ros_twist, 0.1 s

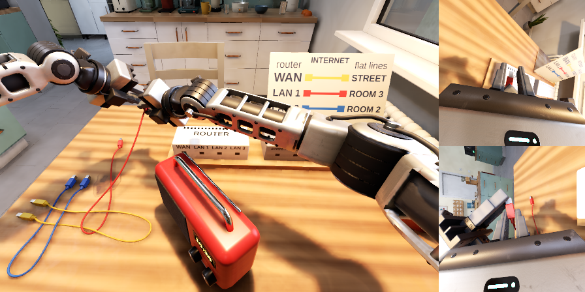R 573 238 954, 48 79 -40, 20 -54 -82, 14. L 606 256 966, 68 -35 -65, 12 -81 57, 22. Base. Camera 125 7 1224, 76 7 -65, 9 -100 0

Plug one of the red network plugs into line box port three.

right_twist: {linear: {x: 0.000, y: 0.000, z: 0.000}, angular: {x: 0.00, y: 0.00, z: 0.00}}
right_gripper: {position: 0.000}
left_twist: {linear: {x: -0.058, y: 0.035, z: 0.054}, angular: {x: 0.00, y: 0.00, z: 0.00}}
left_gripper: {position: 0.022}
cmd_vel: {linear: {x: 0.000, y: 0.000}, angular: {z: 0.00}}
